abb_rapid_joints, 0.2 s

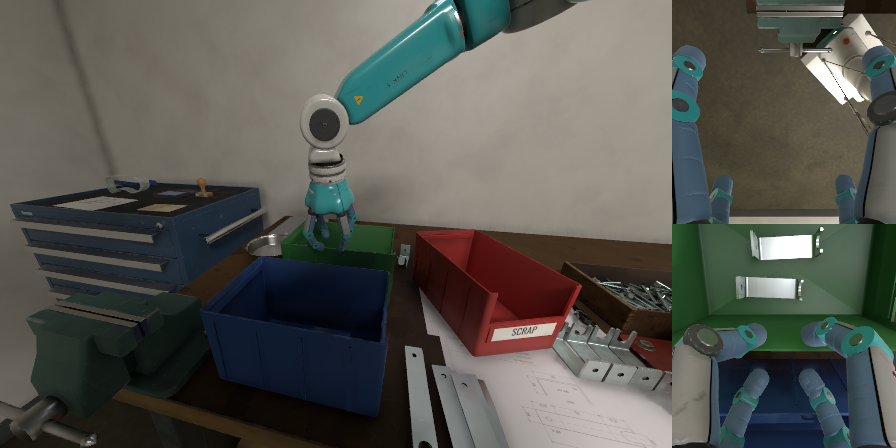R joints 99 51 -114 97 -89 60 63, 508 -262 144, 15 -16 -98, -99 -2 -15, 38, tips 0 -26 123, 26 0 123, 0 26 123, -26 0 123. L joints 101 49 -74 89 -72 96 -28, 475 156 357, 0 0 -100, 0 -100 0, 126, tips 0 73 123, 73 0 123, 0 -73 123, -73 0 123. Torso joints 541. Head -32 20. Camera 155 -49 327, 80 -50 -34, -53 -85 0
T_ROB_R: MoveAbsJ [99.1,51.5,-113.5,96.5,-88.6,59.7,62.7], vmax, fine, tool0;
T_ROB_R: g_MoveTo 38.3;
T_ROB_R: Set_thumb [0.0,-25.8,123.1];
T_ROB_R: Set_index [25.9,0.0,123.5];
T_ROB_R: Set_middle [0.0,25.9,122.9];
T_ROB_R: Set_ring [-25.9,0.0,122.9];
T_ROB_L: MoveAbsJ [100.8,49.4,-74.2,88.7,-72.3,96.4,-28.3], vmax, fine, tool0;
T_ROB_L: g_MoveTo 126.1;
T_ROB_L: Set_thumb [0.0,72.7,123.1];
T_ROB_L: Set_index [72.8,0.0,123.1];
T_ROB_L: Set_middle [0.0,-72.8,123.1];
T_ROB_L: Set_ring [-72.8,0.0,123.1];
Set_torso [541.4];
Set_head [-32.0,19.9];

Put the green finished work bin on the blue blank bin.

T_ROB_R: MoveAbsJ [96.1,48.7,-115.8,94.3,-91.0,55.9,64.3], vmax, fine, tool0;
T_ROB_R: g_MoveTo 29.6;
T_ROB_R: Set_thumb [0.0,-21.5,123.1];
T_ROB_R: Set_index [20.4,0.0,123.5];
T_ROB_R: Set_middle [0.0,22.1,122.9];
T_ROB_R: Set_ring [-22.1,0.0,122.9];
T_ROB_L: MoveAbsJ [100.9,49.4,-74.1,88.6,-72.2,96.5,-28.4], vmax, fine, tool0;
Set_torso [540.4];
